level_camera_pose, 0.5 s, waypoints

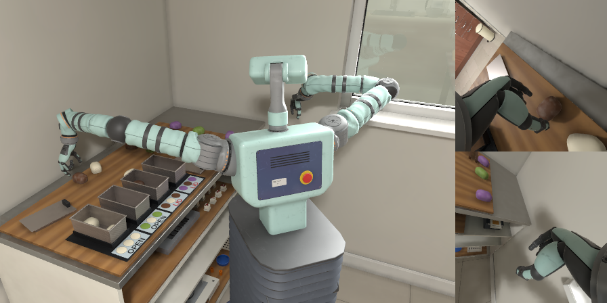R 304 666 1613, 0 100 0, -30 0 95, 25, tips 13 14 104, 13 66 105, 5 36 62. L -615 762 1308, 20 91 37, 42 -42 81, 38, tips 13 -5 105, 12 -74 105, 5 -36 62. Base. Camera 849, 0 47 88, 100 1 0
R576667653500600500470500595025t500500500i500500500m500500500 L346690577520591537542458581038t500500500i500500500m500500500 B500500500

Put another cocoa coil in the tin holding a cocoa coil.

L347703580520591537543458580038
